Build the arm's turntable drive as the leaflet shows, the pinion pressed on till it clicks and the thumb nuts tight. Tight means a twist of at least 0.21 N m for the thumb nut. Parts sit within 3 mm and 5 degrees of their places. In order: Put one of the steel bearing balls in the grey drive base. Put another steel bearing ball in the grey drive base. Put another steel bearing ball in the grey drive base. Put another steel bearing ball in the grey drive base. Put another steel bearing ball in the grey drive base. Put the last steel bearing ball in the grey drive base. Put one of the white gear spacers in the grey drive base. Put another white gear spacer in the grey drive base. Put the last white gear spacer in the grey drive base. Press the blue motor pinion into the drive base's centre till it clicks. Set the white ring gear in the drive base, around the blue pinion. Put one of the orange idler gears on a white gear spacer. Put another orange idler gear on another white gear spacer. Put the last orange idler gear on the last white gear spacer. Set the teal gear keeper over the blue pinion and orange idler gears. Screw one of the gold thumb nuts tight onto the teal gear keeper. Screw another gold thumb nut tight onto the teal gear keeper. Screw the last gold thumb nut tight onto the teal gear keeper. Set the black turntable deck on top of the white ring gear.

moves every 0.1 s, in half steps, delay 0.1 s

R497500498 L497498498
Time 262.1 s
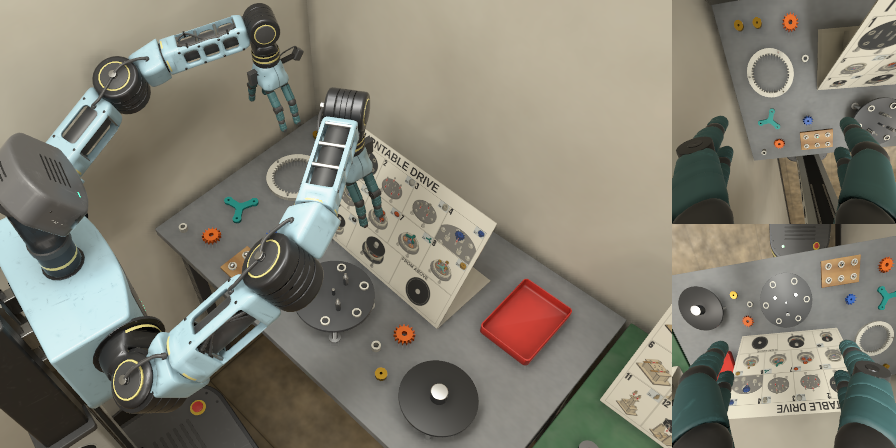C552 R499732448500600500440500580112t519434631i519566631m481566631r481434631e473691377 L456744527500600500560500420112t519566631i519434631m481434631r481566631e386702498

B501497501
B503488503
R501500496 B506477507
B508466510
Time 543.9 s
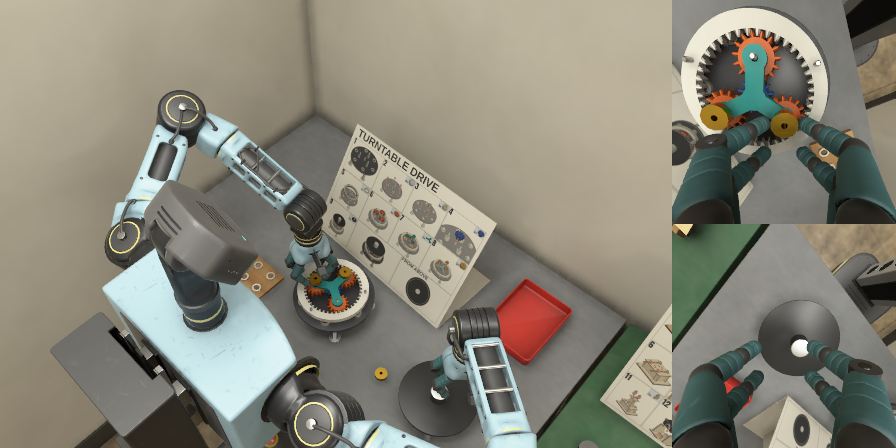C552 R550789376500600500400500498046t519469631i519531631m481531631r481469631e548722300 L476799449500600500415500448029t518522631i519477631m481478631r481522631e415710482

L484500485500366500500
L486500482500368500500e504498498
L490500480500368500500e506498499
L496500479500368500500e512496497
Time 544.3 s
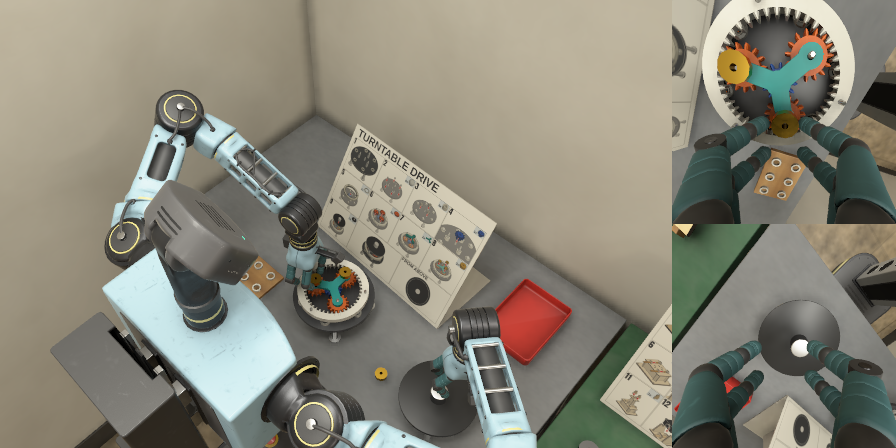C552 R550789376500600500400500498046t519469631i519531631m481531631r481469631e548722300 L474799447500600500467500406029t518522631i519477631m481478631r481523631e415711482

L496500482500390500500e512498497
L499500489500432500500
hold
hold
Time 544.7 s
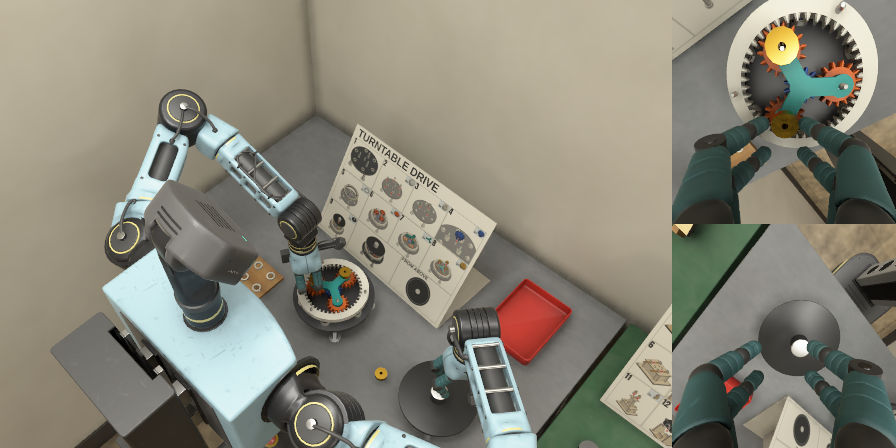C552 R550789376500600500400500498046t519469631i519531631m481531631r481469631e548722300 L474799444500600500524500403029t518522631i519477631m481478631r481523631e416710481

hold
hold
L497498500500502500500t500495500i500504500m500504500r500496500
L497498500500506500500
L497498500500508500500t501500500r500496500
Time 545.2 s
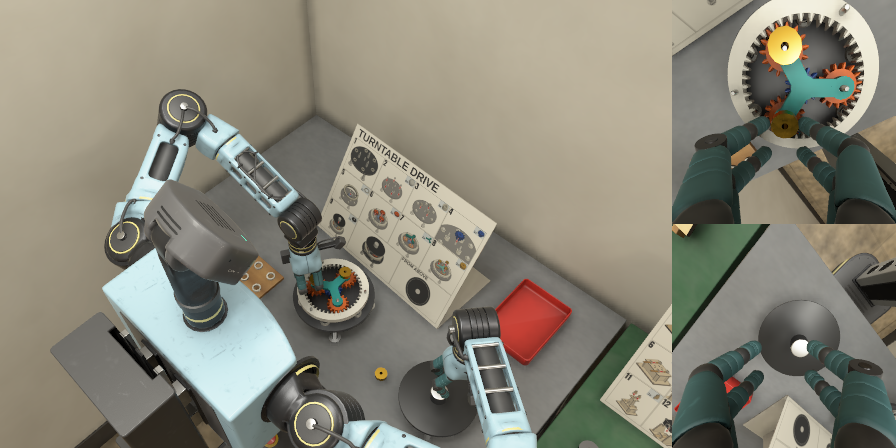C552 R550789376500600500400500498046t519469631i519531631m481531631r481469631e548722300 L474799444500600500525500403026t518521631i519479631m481480631r481521631e417710481

L498500503500510500500t500501500i500504501m500504501r500496501
L498500503500518500500t500498499i500501500m500500501r500499500
L496500505500534500500t500489497i500512496m500511496r500489496
L497500510500568500500t500481493i500523490m500522490r500478490
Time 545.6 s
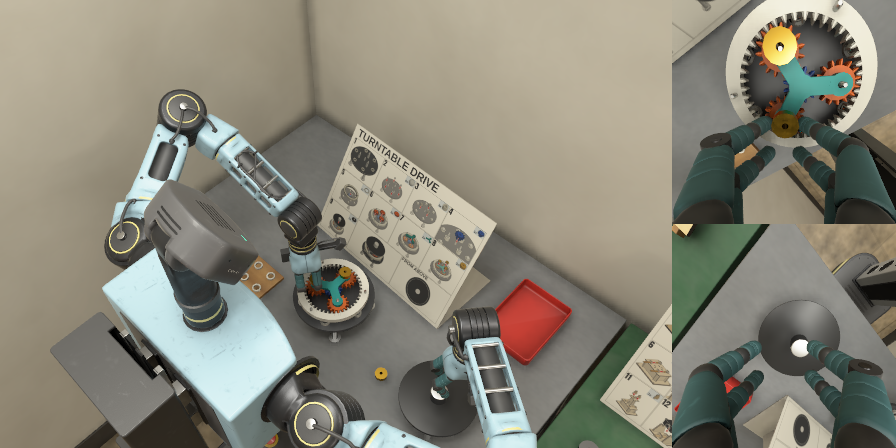C552 R550789376500600500400500498046t519469631i519531631m481531631r481469631e548722300 L474799444499600500514500401023t519520631i519481631m481484631r481516630e416710482

L499500517500602500500t500478490i500530484m500528484r500473485e490502503
L502498520500626500500t500479491m500519489r500481489e494500501
L507498521500636500500t500478490i500531484m500517490r500483490e497500500
L511498519500640500500t500478491e499500502
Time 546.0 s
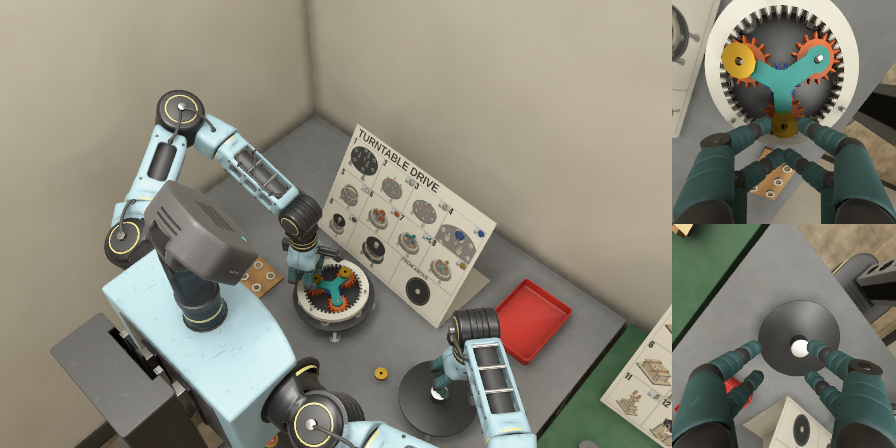C552 R550789376500600500400500498046t519469631i519531631m481531631r481469631e548722300 L474799447499600500460500409020t519518630i519482630m481495626r481506626e415710482

L513498515500640500500e504502501
L517498511500640497500e508502499
L519498508498640499500e510506500
L520498503498640499500e514504498
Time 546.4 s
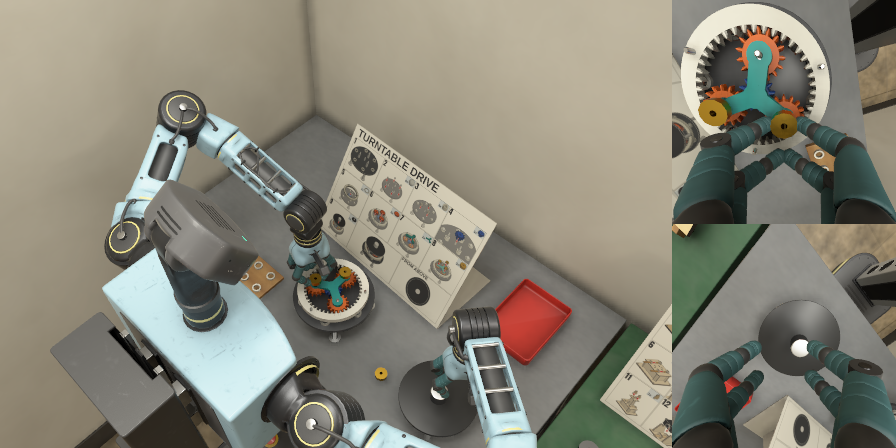C552 R550789376500600500400500498046t519469631i519531631m481531631r481469631e548722300 L477799449500600500403500477020t519518630i519482631m481495626r481505626e416711482

L521498499500640500500e520506498
L519498495501640498500e521504496
L517498491501640498500e521504496
L515498487500640500500e517502498
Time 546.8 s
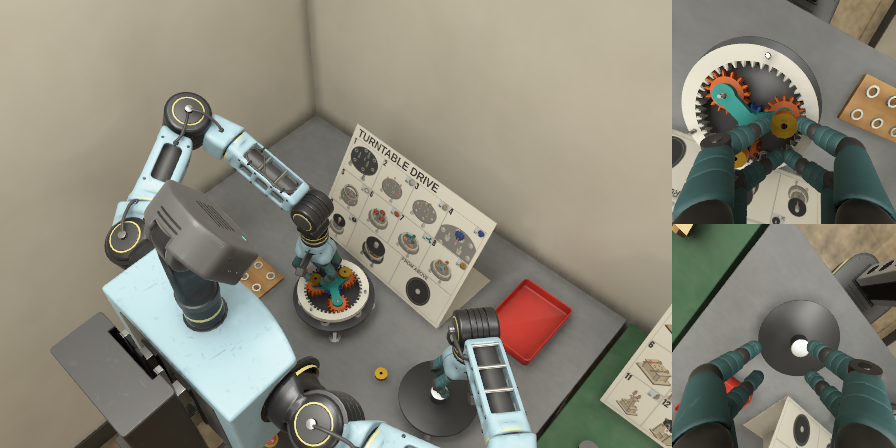C552 R550789376500600500400500498046t519469631i519531631m481531631r481469631e548722300 L481799449500600500417500556020t519518630i519482631m481495626r481505626e419712481

L511498483500640500500e518504496
L508498481500640500500e514506498
L504498478500640500500t499480491i501530484m500516491r500484491e515504497
L499498479500640500500e512504497
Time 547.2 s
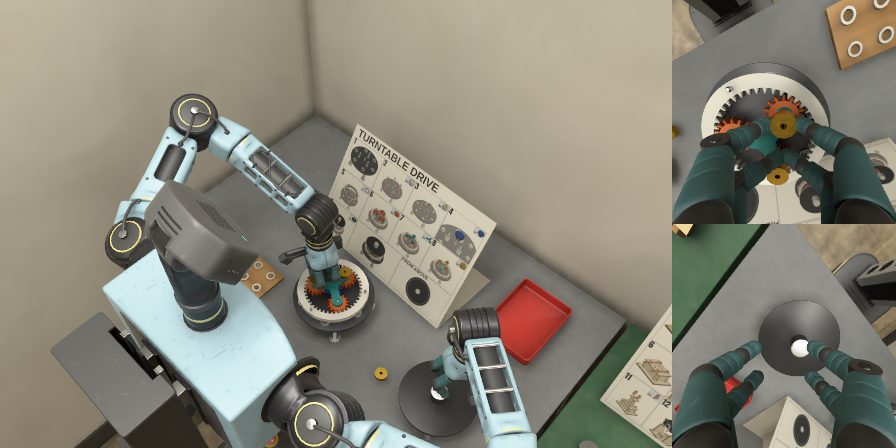C552 R550789376500600500400500498046t519469631i519531631m481531631r481469631e548722300 L483799446500600500474500597020t519517630i519482631m481495626r481505626e422712481

L494498478500640500500t499481492i501530485m500515492r500485492e510502497
L490498480500640500500e507502498
L486498482500640500500
L482498484500640500500i501529485m500514492
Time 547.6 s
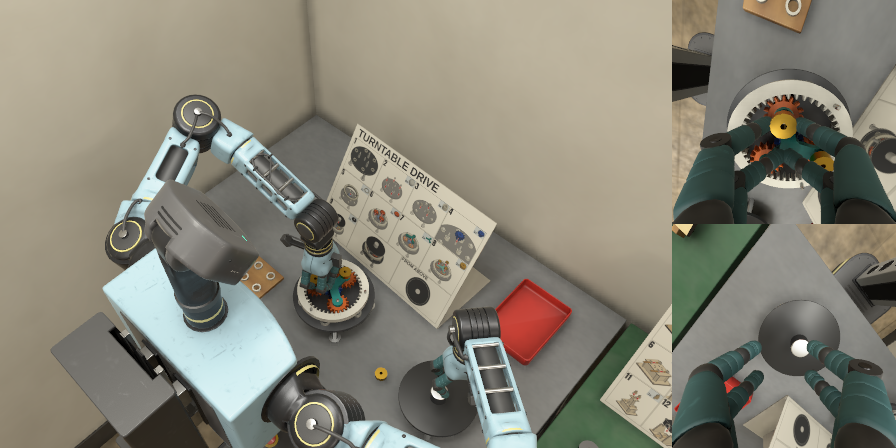C552 R550789376500600500400500498046t519469631i519531631m481531631r481469631e548722300 L482799442500600500554500584020t518517630i519482631m481495626r481506626e423713480

L480498487500638500500i501529486r500486493e493502502
L477498490500638500500t501482493i501528486e492496501
L477498494500640500500i501528486m500513493r500487493e489494501
L474498500500640500500t500482493i501527487e482496504
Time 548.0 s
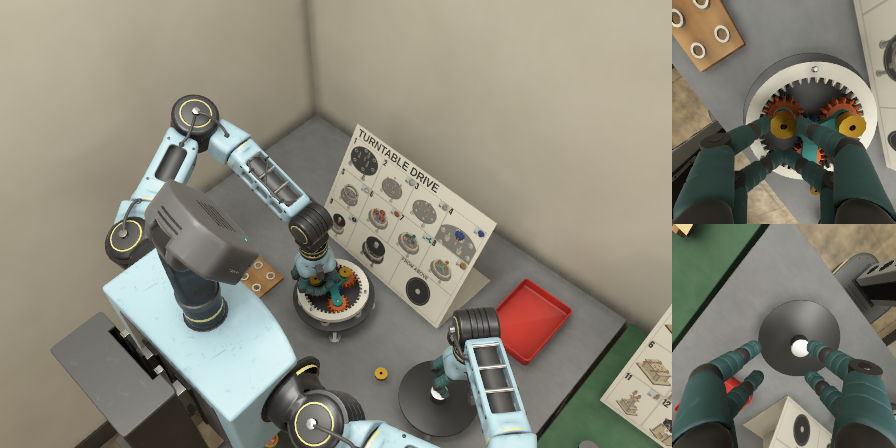C552 R550789376500600500400500498046t519469631i519531631m481531631r481469631e548722300 L479799440500600500600500509020t519518631i519482631m481495627r481506627e422713481

L476498504500632500500e482498504
L483498505500594500500t500483494i501526488m500512494r500488494
Li501525488m500511494r500489494
L494498501500518500500i501525488
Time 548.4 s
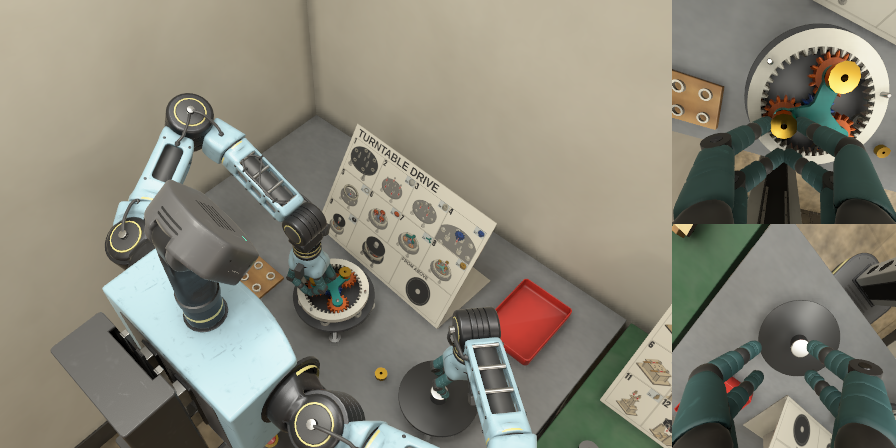C552 R550789376500600500400500498046t519469631i519531631m481531631r481469631e548722300 L476799441500600500588500452020t519518631i519482631m481495627r481506627e419712481

Lt500484494i501524489m500510495r500490495
Lt499485494i501523489m500509495r500491495
Li501522490m500508496r500492496
L497500500500498500500t500492498i501512496m500504498r500496498
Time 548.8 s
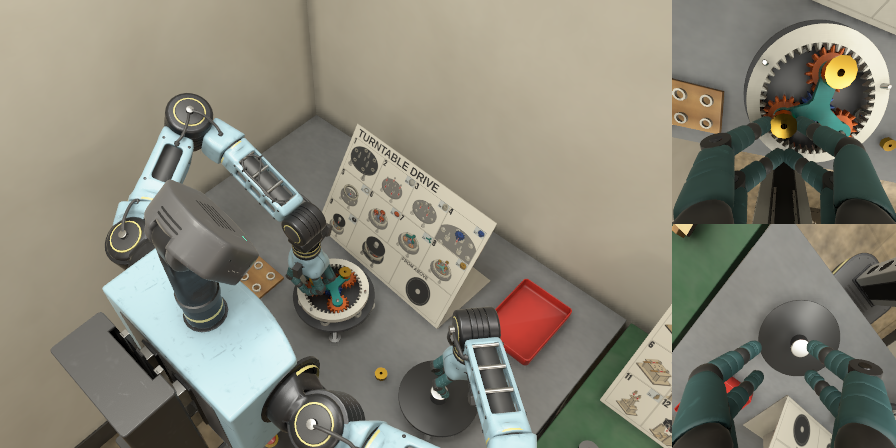C552 R550789376500600500400500498046t519469631i519531631m481531631r481469631e548722300 L476799441500600499586500448020t519518631i519482631m481494627r481506627e419712482

L497498500500494500500t501500500i500501500m500501500r500499500
L498498499500486500500t501502500i500498500m500498500r500502500
L501500498500476500500t500504500i500496500m500496500r500504500
L507500498500448500500i500496500m500496500r500504500
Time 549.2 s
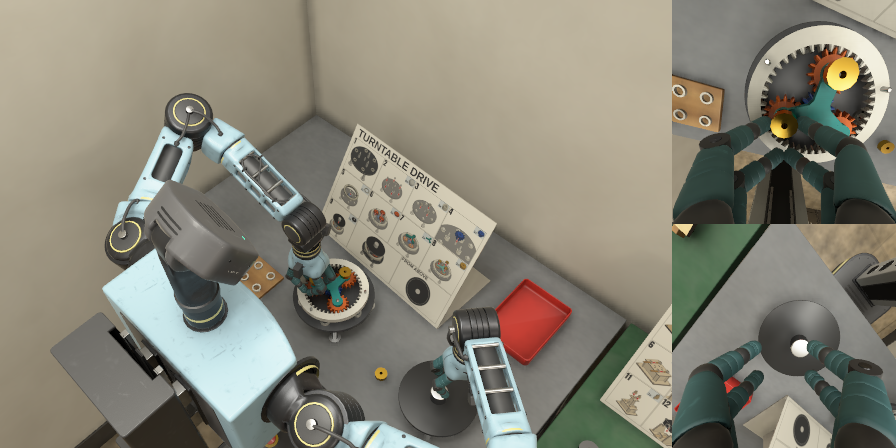C552 R550789376500600500400500498046t519469631i519531631m481531631r481469631e548722300 L476799441500600499588500453025t519521631i519480631m481493627r481508627e419712482

L512500497500412500500t500502500
L517500498500382500500i500500499m500493502r500507502e519502495
L517500501500366500500i500501500m500491503r500509503e521500493
L518498504500360500500m500491503r500509503e518496494
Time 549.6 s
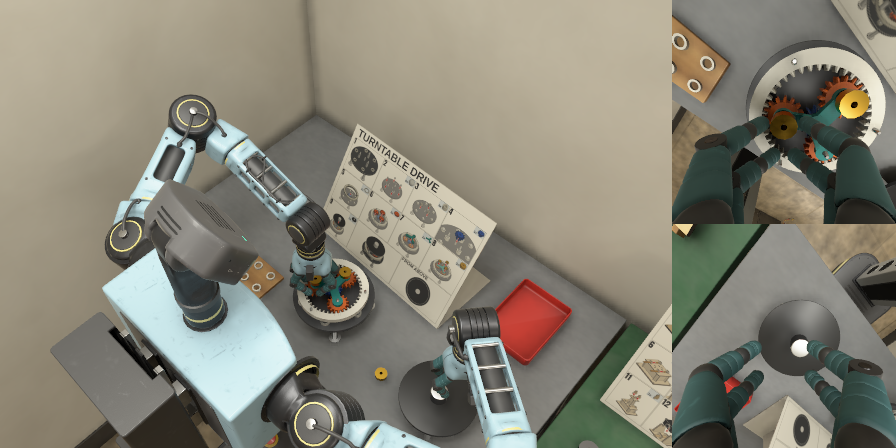C552 R550789376500600500400500498046t519469631i519531631m481531631r481469631e548722300 L478799440500600499600500502030t519523631i519477631m481487628r481513628e421713481

L518498509501358498500m500493502r500507502e514500495
L516498512501358498500m500495501e506500499
L512500517500358500500r500503501e503500500
L508500519500358500500
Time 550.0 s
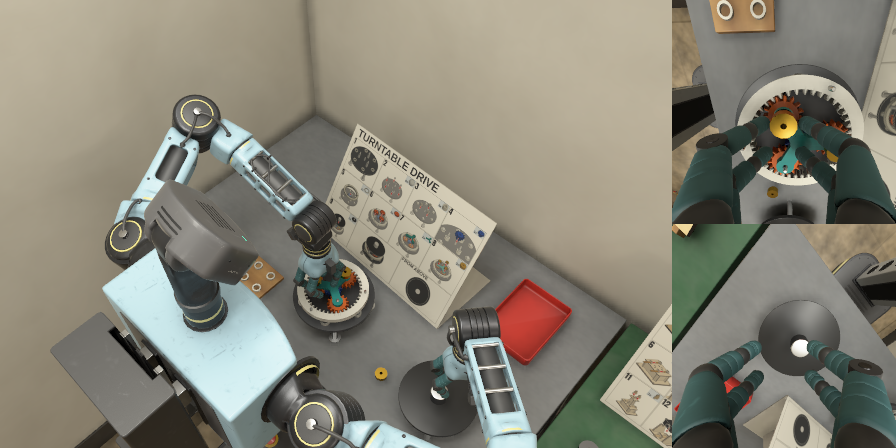C552 R550789376500600500400500498046t519469631i519531631m481531631r481469631e548722300 L482799442500600500557500582029t519523631i519478631m481479631r481521631e423713481

L504500521500358500500
L498498522500358500500e492496501
L494498521500358500500
L490498520500360500500
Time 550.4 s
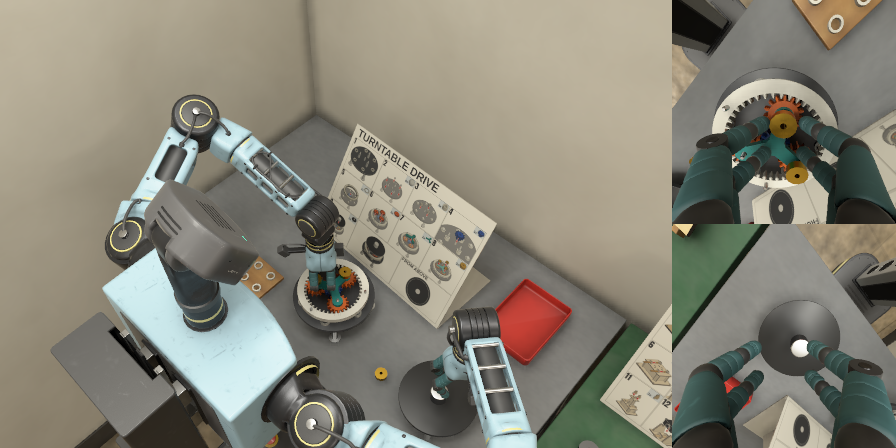C552 R550789376500600500400500498046t519469631i519531631m481531631r481469631e548722300 L483799446500600500488500599029t519523631i519478631m481478631r481522631e422713481

L486500517500360500500e485498503
L483500515500360500500e482494504
L480500512500358500500e483494502
L478498508500358500500e483496502
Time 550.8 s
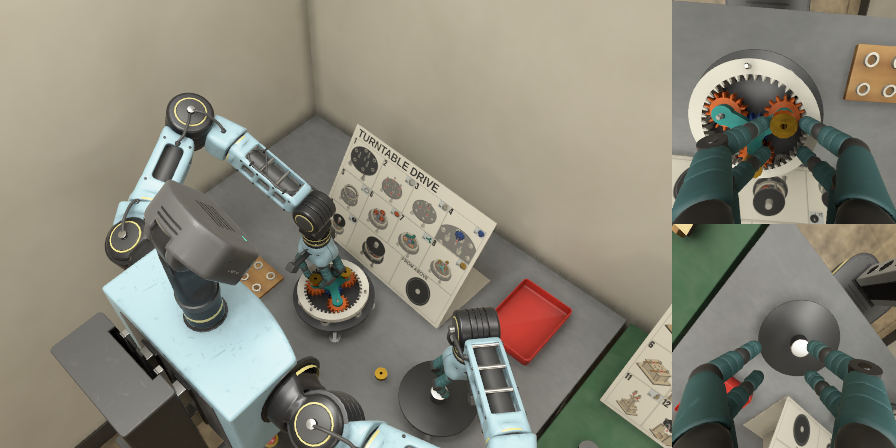C552 R550789376500600500400500498046t519469631i519531631m481531631r481469631e548722300 L481799449500600500419500558029t519523631i519478631m481478631r481522631e420712481

L476498504500358500500e483496502
L476500499500358500500e482498504
L477500494500358500500e486498502
L479500491500358500500e489498501
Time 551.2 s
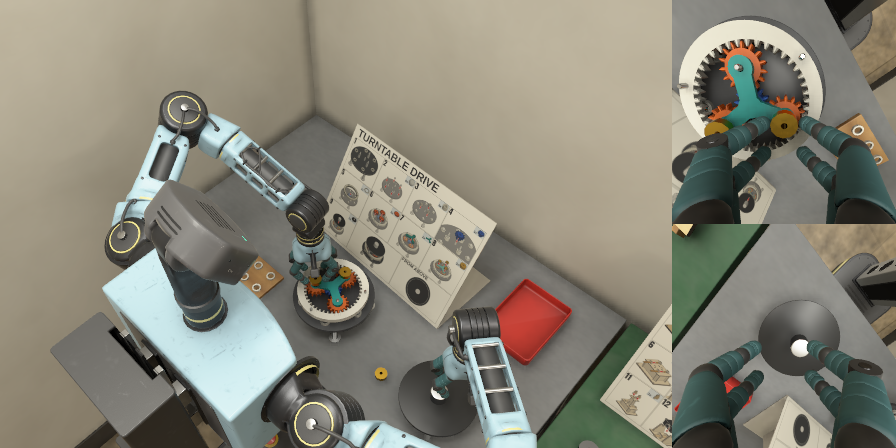C552 R550789376500600500400500498046t519469631i519531631m481531631r481469631e548722300 L477799449500600500402500479029t519523631i519478631m481478631r481522631e417711482

L480498487500358500500e496498499
L484498485500358500500e497496500
L488500480500358500500e503498500
L492500478500358500500e506498499
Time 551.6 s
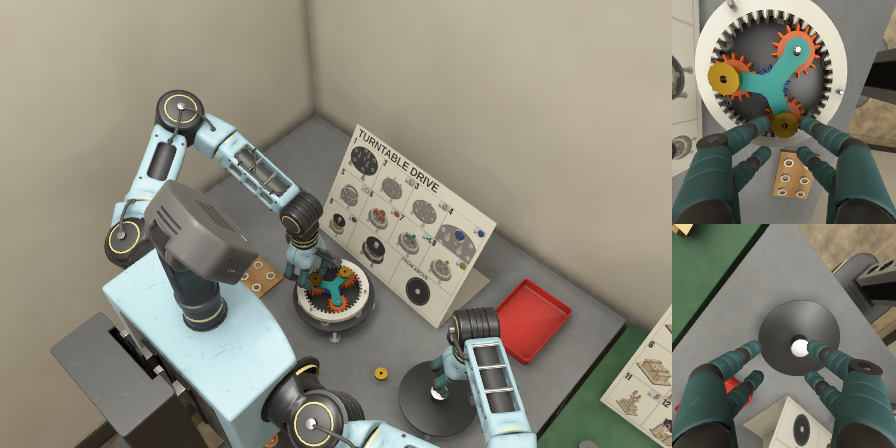C552 R550789376500600500400500498046t519469631i519531631m481531631r481469631e548722300 L474799447500600500450500413029t519523631i519478631m481478631r481522631e415711482

L496500476500360500500e512498497
L498498480500384500500
L499500489500428500500
hold
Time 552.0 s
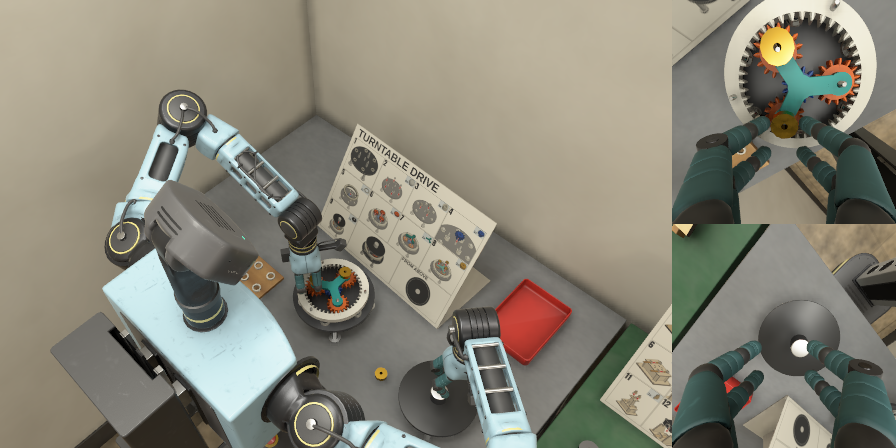C552 R550789376500600500400500498046t519469631i519531631m481531631r481469631e548722300 L474799444500600500523500403029t519523631i519478631m481478631r481522631e416710482

L498500499500490500500
hold
hold
L497498500500504500500t500494500i500505500m500504501r500495500
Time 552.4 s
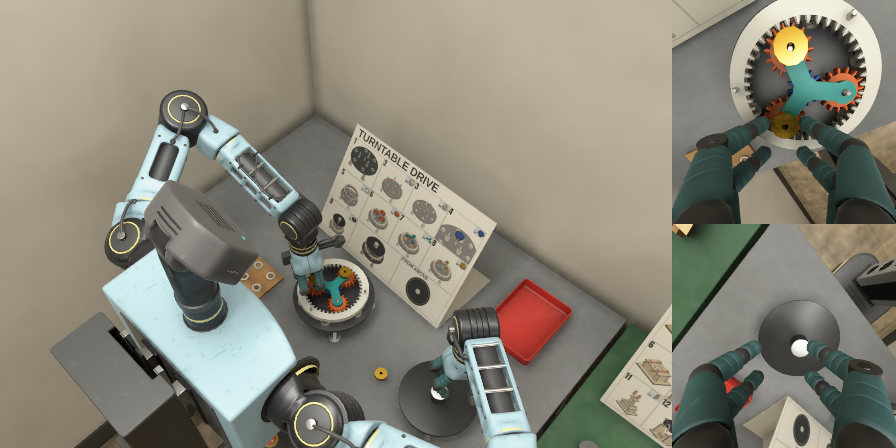C552 R550789376500600500400500498046t519469631i519531631m481531631r481469631e548722300 L474799444499600500531500405029t519523631i519478631m481478631r481522631e417710481

L497498500500506500500
L497500500500508500500t500494500i500505500m500505500r500495500
L496500502500510500500t500495498i500506498m500506498r500495498
L498500503500520500500t500487495i500518493m500516493r500484493
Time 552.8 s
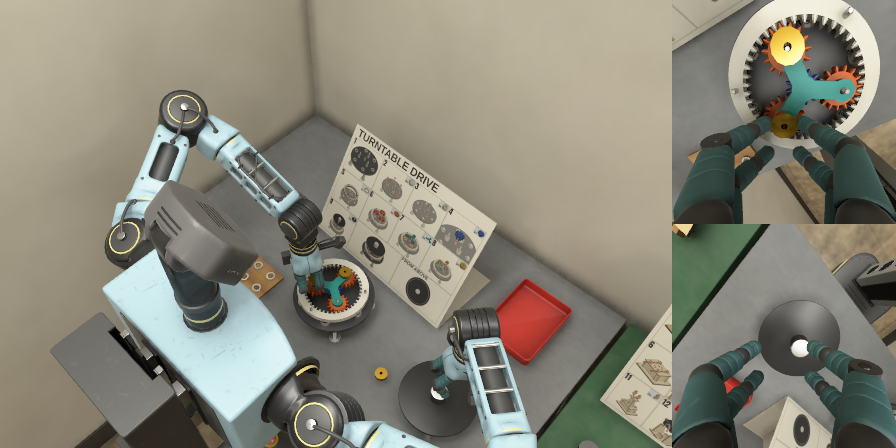C552 R550789376500600500400500498046t519469631i519531631m481531631r481469631e548722300 L474799444499600500527500404023t519519632i519481632m481483631r481517631e417710482

L495500506500534500500t500481491i500528486m500525487r500475487
L497500510500568500500t499479490i500530484m500523487r500476487
L498498516500602500500t499480491m500515492r500485492e490498503
L501498521500626500500m500515492r500485492e490498503
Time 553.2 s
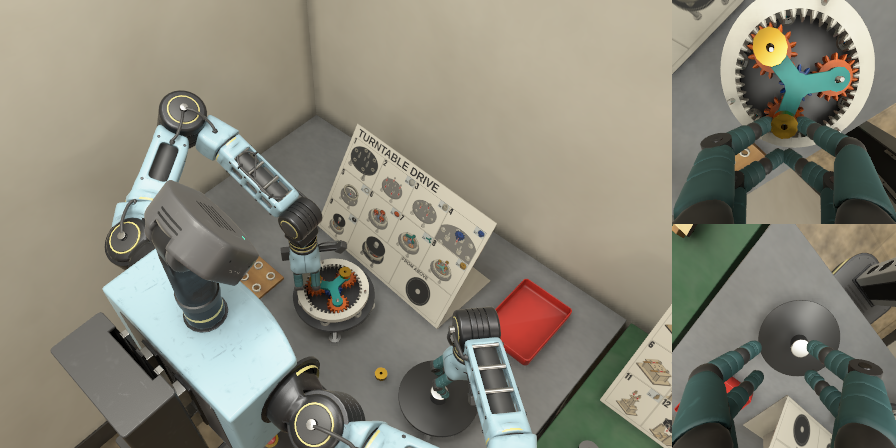C552 R550789376500600500400500498046t519469631i519531631m481531631r481469631e548722300 L474799445499600500502500400020t519518631i519482631m481494626r481505626e416711482

L504498521498636499500t500480491i500530484r500485491e494498501
L508498519498640499500m500516491e497500500
L512498517501640498500e503502500
L515498514501640498500e508504499
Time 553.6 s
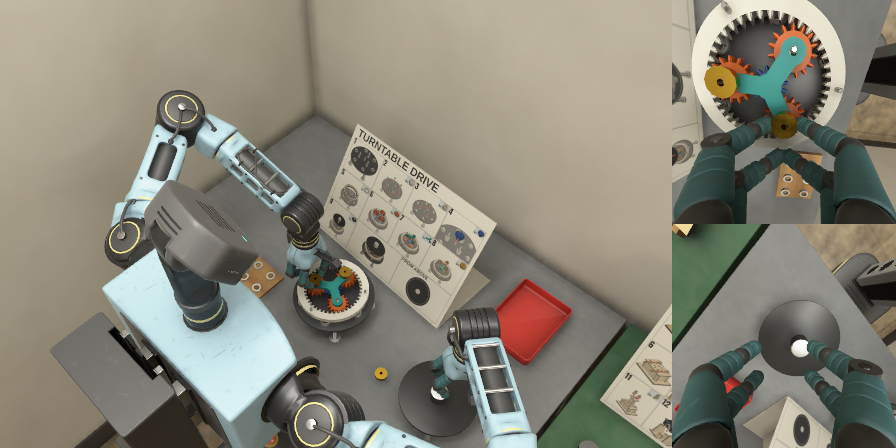C552 R550789376500600500400500498046t519469631i519531631m481531631r481469631e548722300 L475799448500600500423500436020t519518631i519482631m481494626r481505626e415711482

L518498509501640498500e511504499
L519498505500640500500e513506500
L520498500500640500500e517504498
L518498496500640500500e521502496
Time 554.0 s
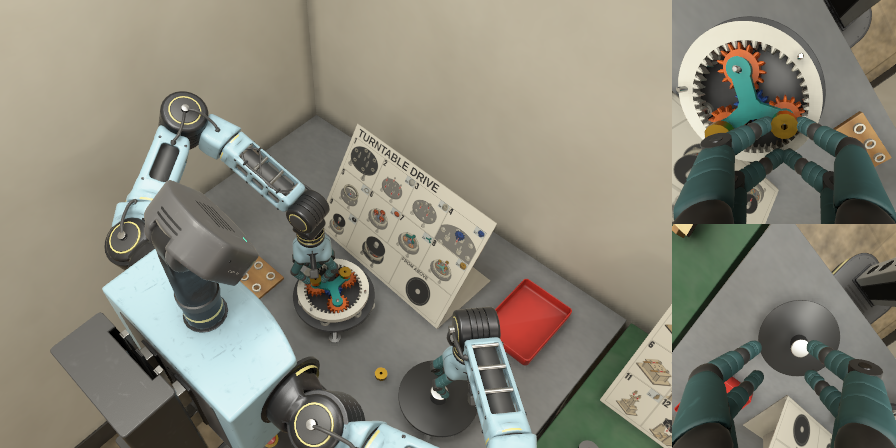C552 R550789376500600500400500498046t519469631i519531631m481531631r481469631e548722300 L478799449500600501400500502020t519518631i519482631m481494626r481505626e417711482

L519498492500640500500e521500496
L516498490500640500500e517504498
L514498485500640500500e517506498
L509498482500640500500e514504498
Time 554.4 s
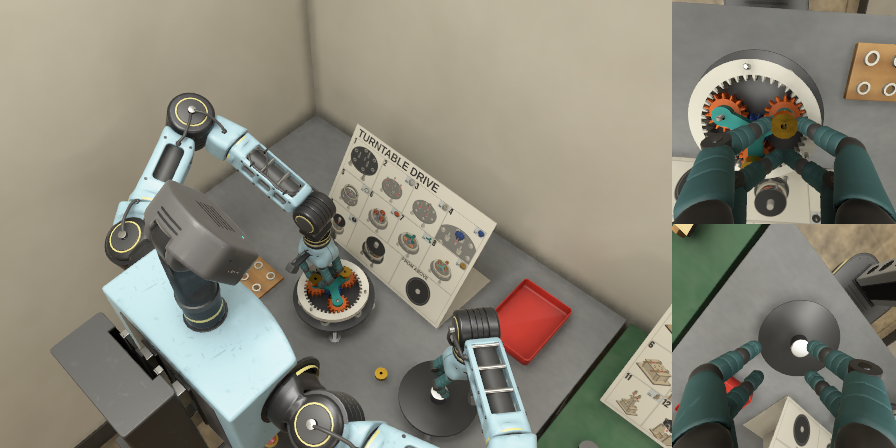C552 R550789376500600500400500498046t519469631i519531631m481531631r481469631e548722300 L482799447500600500442500581020t519518630i519482631m481494626r481505626e421712481

L505498481500640500500e515504497
L500498480500640500500e512502497
L496498479500640500500e510502497
L493498479500640500500e506502499
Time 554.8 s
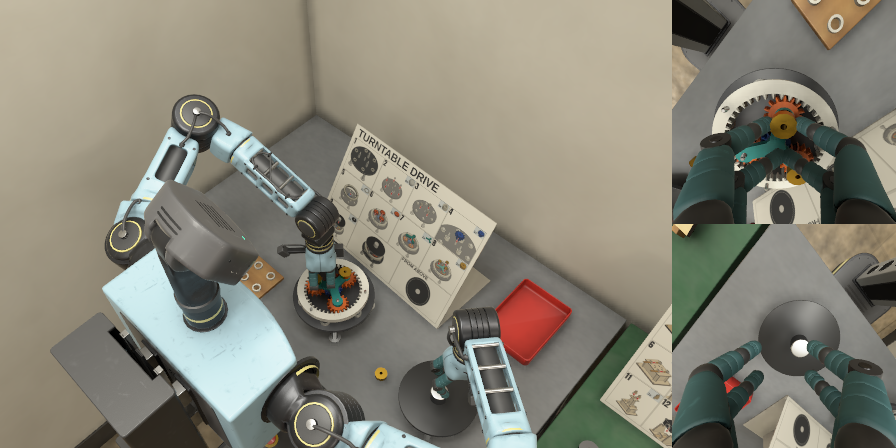C552 R550789376500600500400500498046t519469631i519531631m481531631r481469631e548722301 L483799444500600500509500600020t519517630i519482631m481494626r481505626e423713481

L488498480500640500500e504500498
L485498483500640500500e496500502
L481498485500640500500e493500502
L479498491500640500500e490500503
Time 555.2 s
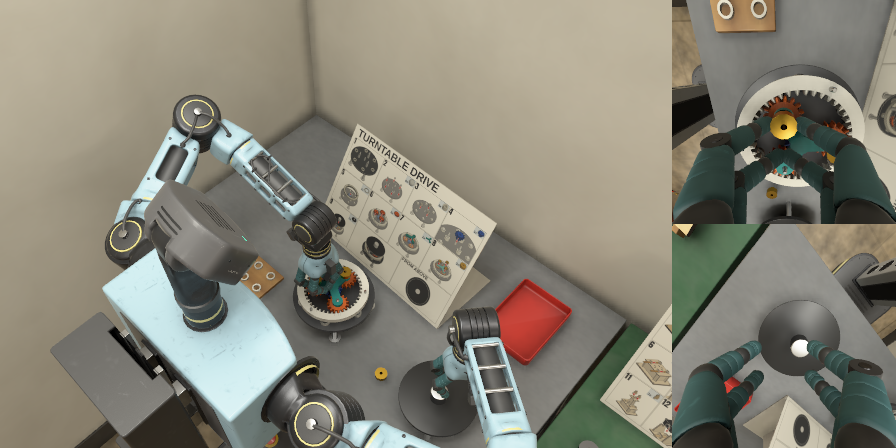C552 R550789376500600500400500498046t519469631i519531631m481531631r481469631e548722300 L481800441500600500579500561020t519518630i519482631m481494626r481505626e423713480

L477498494500640500500e488498503
L476498499500640500500e485498503
L478498503500632500500e486496502
L483498502500594500500e488500503
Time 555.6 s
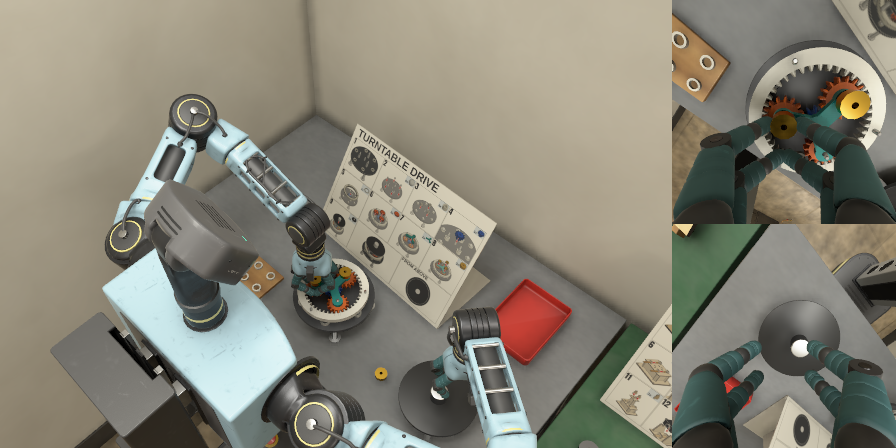C552 R550789376500600500400500498046t519469631i519531631m481531631r481469631e548722300 L477800440500600499599500484020t519518630i519482631m481494626r481505626e421713481

L489498501500550500500
L494498501
hold
hold
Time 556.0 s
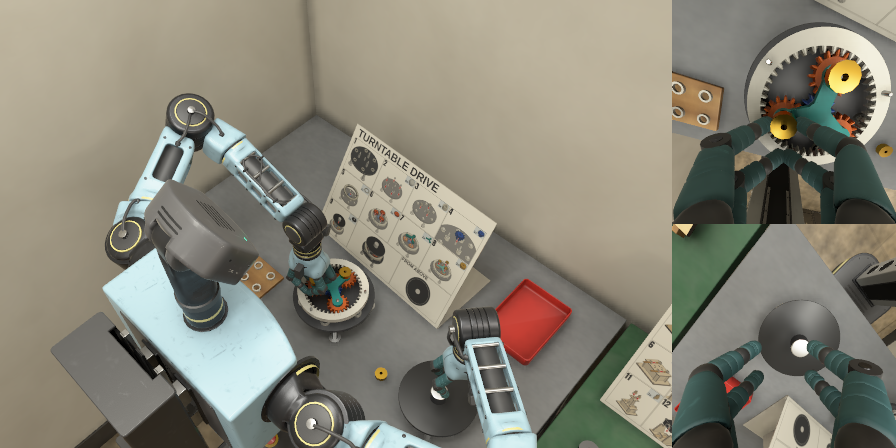C552 R550789376500600500400500498046t519469631i519531631m481531631r481469631e548722300 L476800441499600499589500454020t519518630i519482631m481494626r481505626e420713481

hold
hold
hold
Lt500481492i499531483
L494496501
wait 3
L497498500501498498500t500490497i500516494m500508496r500492496
L497498500501492498500t500499500i500499500m500499500r500499500
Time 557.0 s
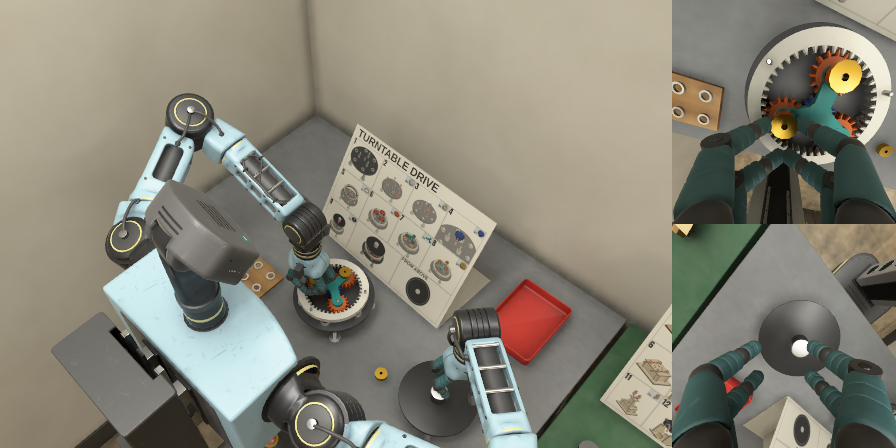C552 R550789376500600500400500498046t519469631i519531631m481531631r481469631e548722300 L476799441499600499589500454020t519518631i519482630m481494626r481505626e419713482

L498498499501480498500t500502500i500498500m500498500r500502500
L502498497500464500500t500503500i500496500m500497500r500504500
L510498497500430500500m500498500
L514498498500398500500i500498500e517500495
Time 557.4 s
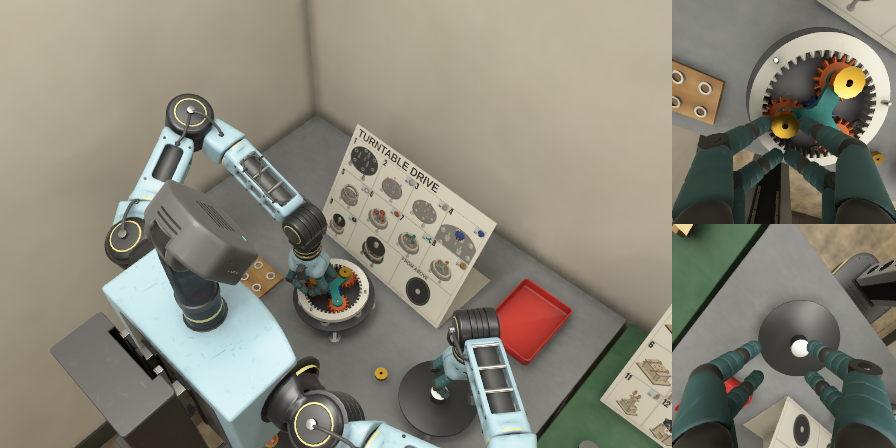C552 R550789376500600500400500498046t519469631i519531631m481531631r481469631e548722300 L476799441500600500594500467027t519522631i519479631m481491627r481508627e419713481

L517498501500374500500i500501500e517498495
L518500504500364500500i500501500m500496501r500504501e517498495
L517500508500360500500i500500501m500492503r500508503e512500497
L516500512500360500500i500499500m500490503r500510503e510502497
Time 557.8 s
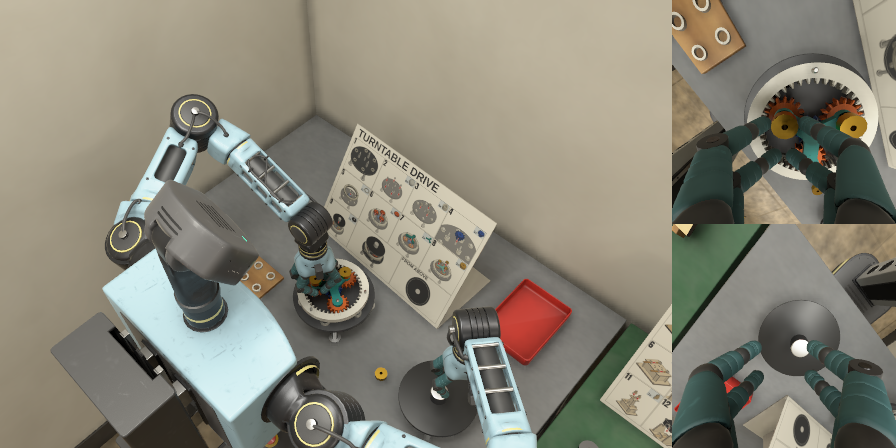C552 R550789376500600500400500498046t519469631i519531631m481531631r481469631e548722300 L480799441500600500593500537027t519522631i519479631m481489627r481511627e422713481

L513498515500360500500m500491503r500509503e507500498
L511498519500360500500i500499500
L505498519501360498500
L500500520501360498500r500502501e494500501
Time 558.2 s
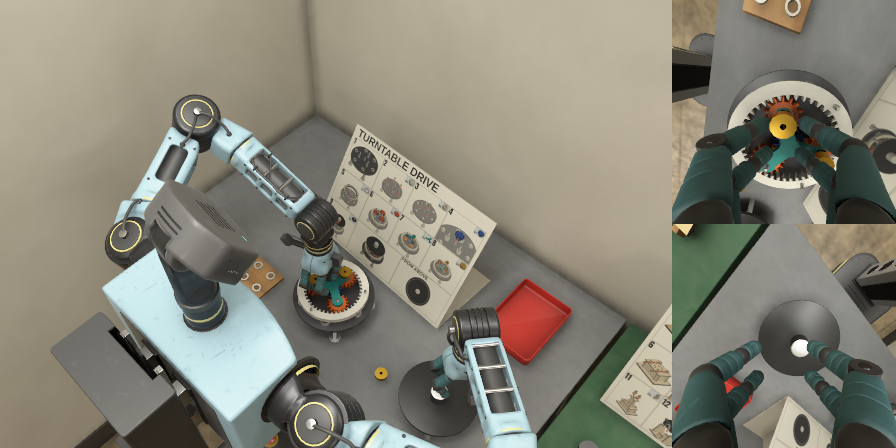C552 R550789376500600500400500498046t519469631i519531631m481531631r481469631e548722300 L482799443500600499536501593028t519522631i519478631m481479631r481520630e423713481

L497500520500360500500m500499500e492496501
L492500519500360500500e488498503
L488498519500360500500e485498503
L484498518500360500500m500499500e482496504
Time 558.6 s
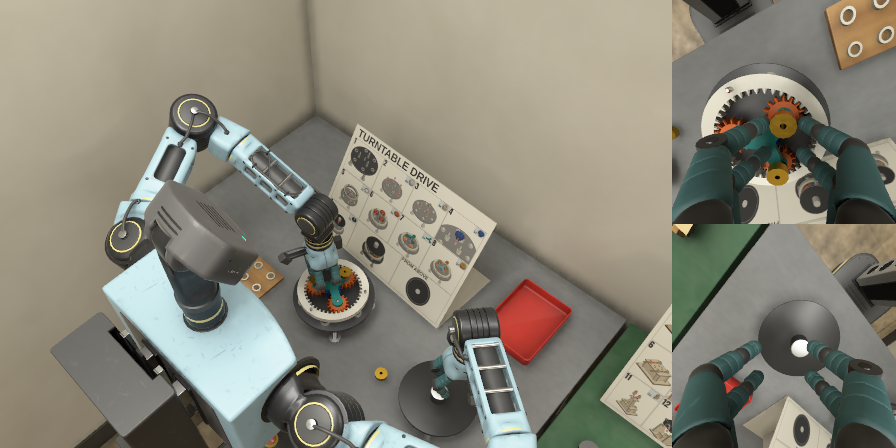C552 R550789376500600500400500498046t519469631i519531631m481531631r481469631e548722300 L482799447500600500456500590029t519522631i519477631m481478631r481522631e421712481

L482500514500360500500e482496504
L480500510500360500500e482496504
L478500506500360500500e483494502
L476498501500360500500
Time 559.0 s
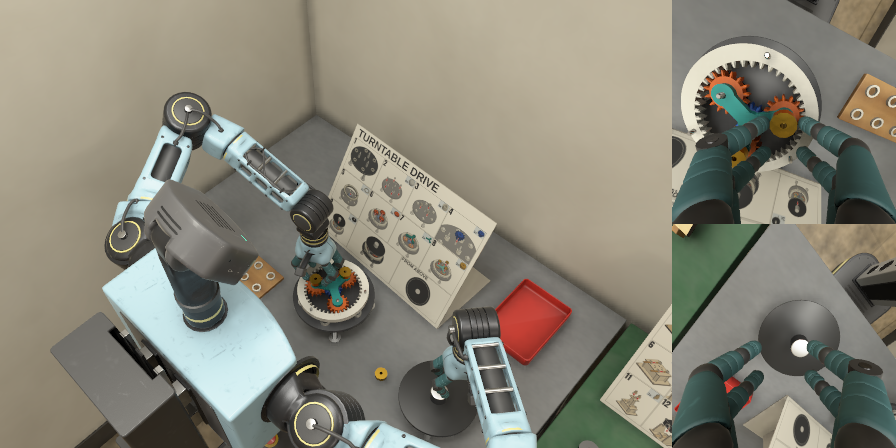C552 R550789376500600500400500498046t519469631i519531631m481531631r481469631e548722300 L479799449500600500404500528029t519522631i519477631m481478631r481522631e418712482

L475500496500360500500
L476500491500360500500r500501500
L479500488500360500500e493494499
L483498486500360500500
